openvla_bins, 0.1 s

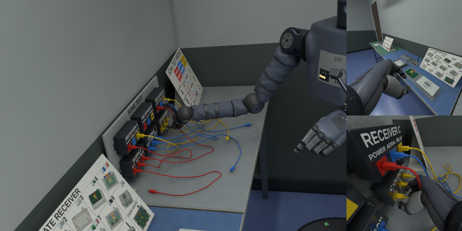R -31 66 1966, -52 66 54, 29 -45 84, 12, tips 15 27 124, 15 66 125, 7 43 74, -10 40 66, -22 39 60. L 333 83 1041, -49 63 60, 62 -23 75, 11, tips 15 -28 124, 15 -65 126, 6 -43 74, -10 -40 66, -22 -39 59. Base. Camera 953, -15 -89 -43

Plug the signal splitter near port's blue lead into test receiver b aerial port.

128 128 128 128 128 128 22 128 131 128 128 125 128 128 128 128 128 128 128 128 128 128 128 128 128 128 128 128 29 128 128 128 128 128 128 128 128 128 128 128 128 128 128 128 128 128 128
